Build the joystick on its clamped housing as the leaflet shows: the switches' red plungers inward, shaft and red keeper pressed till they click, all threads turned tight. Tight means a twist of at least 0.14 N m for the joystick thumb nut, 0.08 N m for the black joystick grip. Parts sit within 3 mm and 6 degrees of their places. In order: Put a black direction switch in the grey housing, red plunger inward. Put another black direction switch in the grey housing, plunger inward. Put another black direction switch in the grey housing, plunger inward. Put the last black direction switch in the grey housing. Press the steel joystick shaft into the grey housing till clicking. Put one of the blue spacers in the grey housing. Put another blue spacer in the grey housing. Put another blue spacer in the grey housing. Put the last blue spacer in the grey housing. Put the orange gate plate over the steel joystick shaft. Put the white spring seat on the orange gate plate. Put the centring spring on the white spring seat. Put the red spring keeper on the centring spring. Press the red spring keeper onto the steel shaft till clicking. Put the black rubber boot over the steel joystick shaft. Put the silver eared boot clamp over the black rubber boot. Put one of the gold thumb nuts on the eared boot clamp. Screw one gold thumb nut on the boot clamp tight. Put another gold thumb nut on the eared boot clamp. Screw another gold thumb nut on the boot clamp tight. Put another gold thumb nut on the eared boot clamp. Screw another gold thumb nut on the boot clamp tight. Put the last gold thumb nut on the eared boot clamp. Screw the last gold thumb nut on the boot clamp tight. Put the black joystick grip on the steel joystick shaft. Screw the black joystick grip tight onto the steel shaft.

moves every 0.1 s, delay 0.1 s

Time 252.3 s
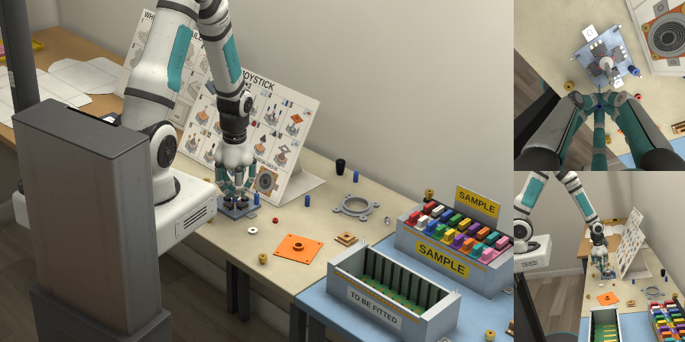C531 R486786702499600499574500433009t500489647i511497646m507510647r492511646l488496647e466632664

R500521499
R500520498
R500513498
R500505499
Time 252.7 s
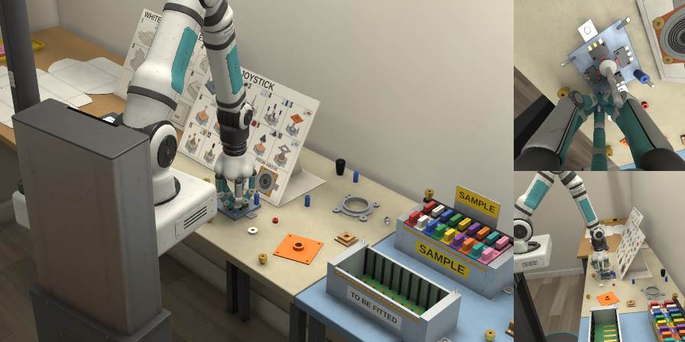C531 R486795702499600499574500433009t500489647i511497646m507510647r492511646l488496647e469637669

R500501499
hold
hold
Rt499508496i492504495m493490493r506491494l511503494
Rt500503499i497501498m498497498r502497498l504501498
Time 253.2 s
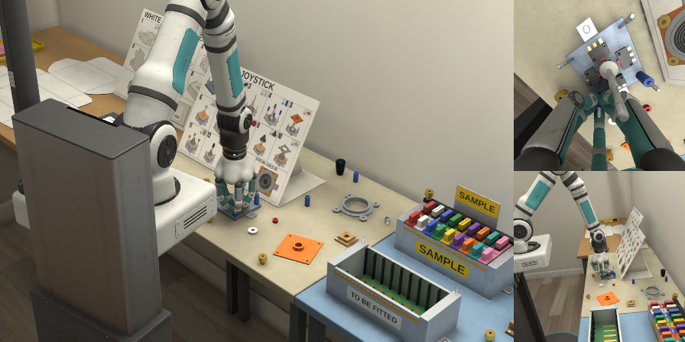C531 R486796702499600499574500433009t500489647i511497646m507510647r492511646l488496647e470638670

Rt500499500i501500500m500501500r500501500l499500500
hold
Ri501500500m501500500r500501500
Rt500499500m501500500r499501500l499500500
Rt500497499i502499499m502502499r498502499l497499499
